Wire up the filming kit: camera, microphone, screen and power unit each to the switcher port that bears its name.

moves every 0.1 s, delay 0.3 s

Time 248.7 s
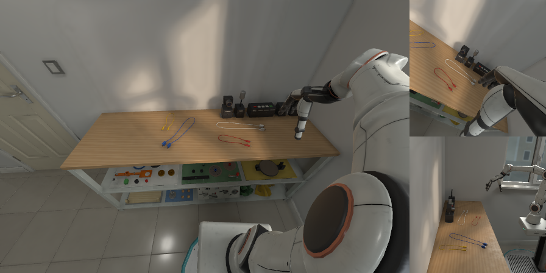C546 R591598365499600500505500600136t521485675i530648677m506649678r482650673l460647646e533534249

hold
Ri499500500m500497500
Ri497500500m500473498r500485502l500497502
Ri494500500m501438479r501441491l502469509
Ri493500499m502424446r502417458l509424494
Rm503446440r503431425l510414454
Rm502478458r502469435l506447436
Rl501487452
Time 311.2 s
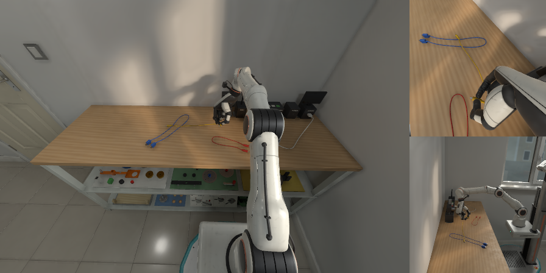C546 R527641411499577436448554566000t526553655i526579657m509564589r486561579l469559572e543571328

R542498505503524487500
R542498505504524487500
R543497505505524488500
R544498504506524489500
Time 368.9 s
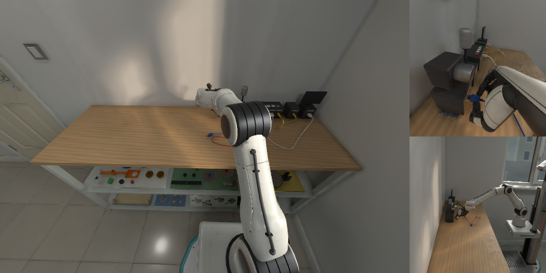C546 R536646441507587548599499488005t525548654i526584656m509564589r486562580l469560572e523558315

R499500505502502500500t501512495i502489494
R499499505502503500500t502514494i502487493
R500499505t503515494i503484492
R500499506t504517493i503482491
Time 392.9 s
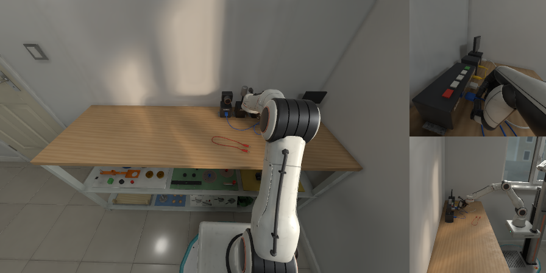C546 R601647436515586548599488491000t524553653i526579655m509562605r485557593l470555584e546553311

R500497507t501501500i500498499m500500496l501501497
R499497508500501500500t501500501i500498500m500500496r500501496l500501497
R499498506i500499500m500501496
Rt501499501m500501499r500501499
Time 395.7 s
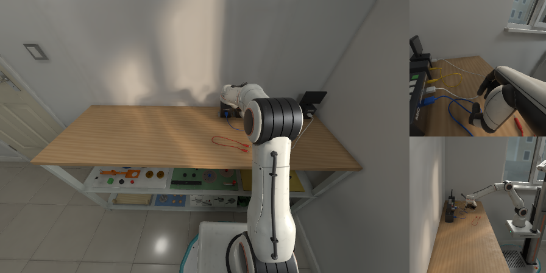C546 R581638407541586532569494427011t525543655i525590657m509562605r486557593l470556585e536552310

R468506474502529501500
R470508476502528501500
R472511478501526501500
R478513481501523500500
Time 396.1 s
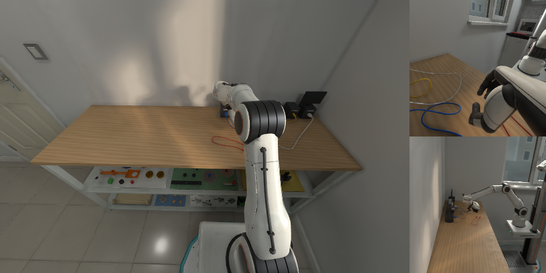C546 R567638395549586515533498406011t525543655i525590657m509562605r486557593l470556585e532557316

R485517487501518500500
R492519492501512501500
R497514496500506501500
hold
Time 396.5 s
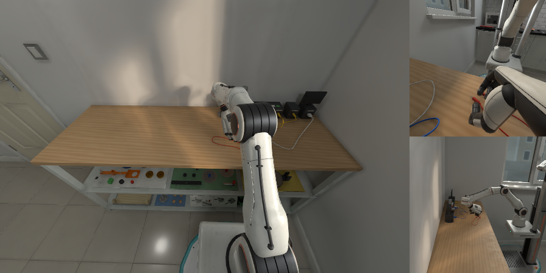C546 R556643386552585500497501400011t525543655i525590657m509562605r486557593l470556585e531562320

R500500498
hold
hold
hold
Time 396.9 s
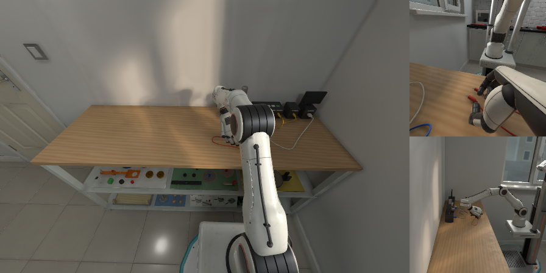C546 R554648384552585496489501401011t525543655i525590657m509562605r486557593l470556585e531564323

R509508493496505502500
R516515487492509503500
R514516490493507502500
R506510498
R504504505
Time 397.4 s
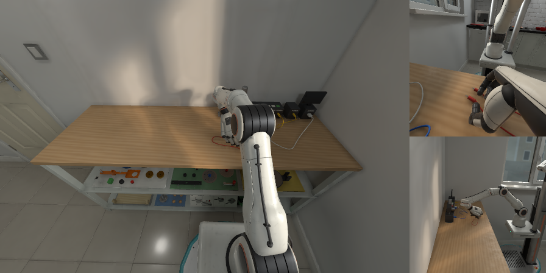C546 R555649383551586492487499401011t525543655i525590657m509562605r486557593l470556585e532565324

R505501510
R506501513
R505501512
R503501508502500499500
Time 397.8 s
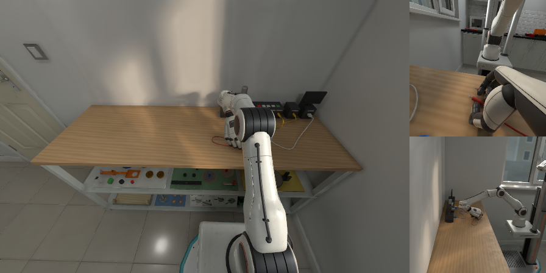C546 R559654381548586484480492402011t525543655i525590657m509562605r486557593l470556585e535570327

R500503505505500499500
R499504503506499499500
R498504501506499499500t498498501
R498504500504500499500t498497501
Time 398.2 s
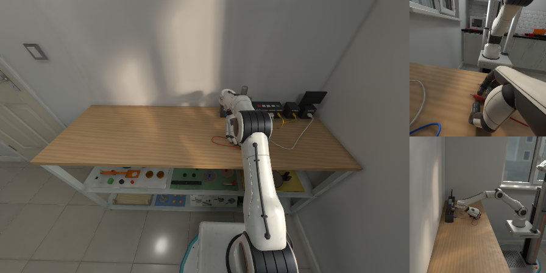C546 R561655386549586484480493402010t525544654i525590657m509562605r486557593l470556585e536574331

Rt497497501
hold
Rt497497502
Rt498501501i499499501
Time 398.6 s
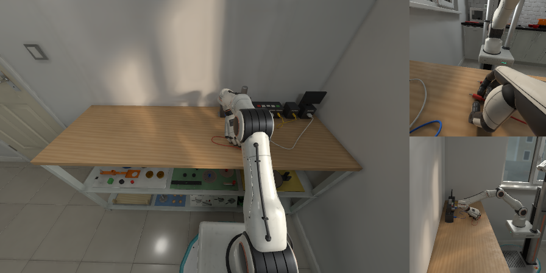C546 R560656388551586491480502402009t526545654i525589655m509562605r486557593l470556585e535571329

Rt499504501i500497501
hold
Rt499504500i500496501
Ri500496501
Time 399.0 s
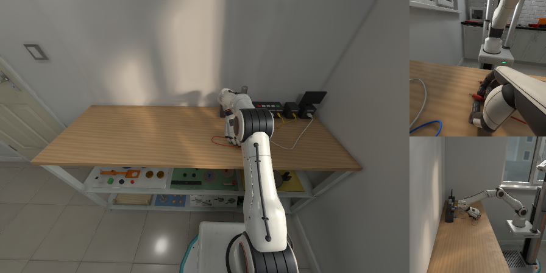C546 R560656388550586492480502402009t525545654i525589655m509562605r486557593l470556585e535571329

Ri500496501
Rt499502500i500496501
Rt499503501i500496501
Ri500496501
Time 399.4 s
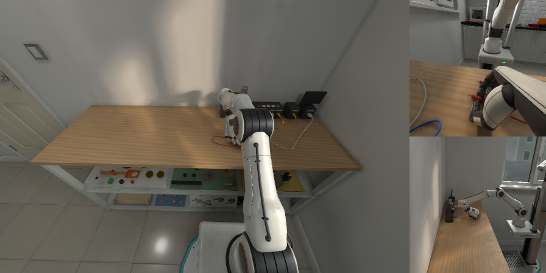C546 R560656388550586492480502402004t526549654i526585656m509562605r486557593l470556585e535571329

Rt498503501i500496501
Rt499499500i500501500
Rt499502498i500498498m500500499r500500499l500500499
Rt499506497i501494497m500499495r500500496l500500496
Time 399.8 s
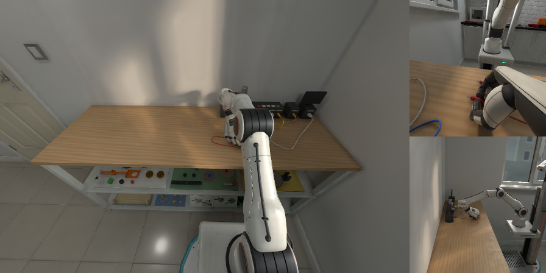C546 R560656388550586492480502402000t526551655i526581656m509562605r486557593l470556585e535571329

Rt499508497i501492497l501500496
Rt500508497m500500495r500500496l501501496
R501500498t500508497m500500495r500500496l501501496
R501497498r499500496
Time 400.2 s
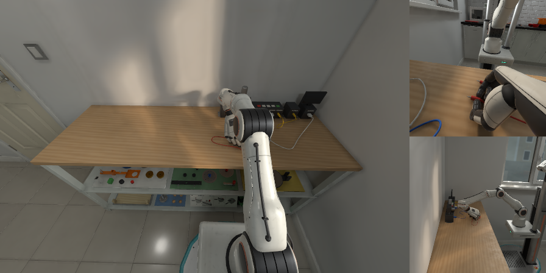C546 R560656388550586492480502402000t526552653i526580655m509562604r486557592l470556583e535571329

R500493498t500509497i501493497m500500496r499501496l500501497
R500488498t500506498i501495498m500500496r500501496l500501497
R500486499t500503499i500497499m500500496r500501496l500501497
R500487499m500500496r500501497l500501497
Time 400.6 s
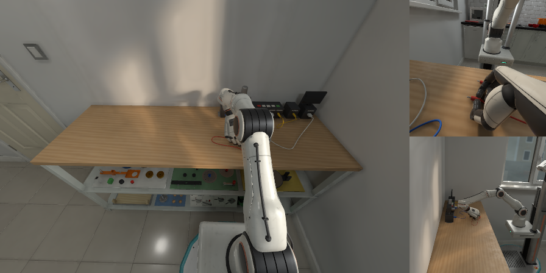C546 R560656388550586491480502402000t525552654i526579655m509562597r486557586l470557578e535571328

R501490499500500500500m500501497r499502498
R501495499m500501497r499502498l500501498
hold
Rm500501499r500502499
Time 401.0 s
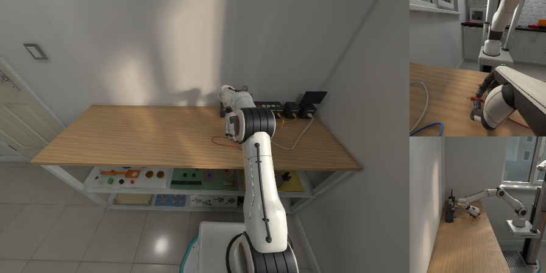C546 R560650387550586492481502402000t525552654i526579656m510562592r486558582l469558574e535569327

R500499499
hold
R500498500500499500500
R501491504500492500500
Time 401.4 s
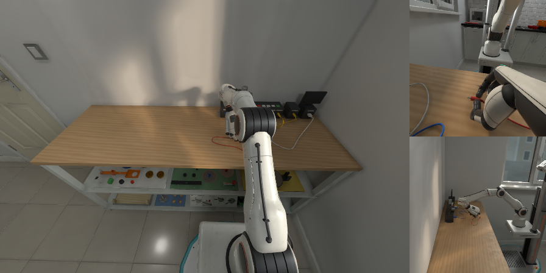C546 R560649387550586491480502402000t525552654i526579656m510563589r486560580l469559572e535569327

R500484509500485500500
R500482514500478499500
R501485519500474499500
R501488522500471499500
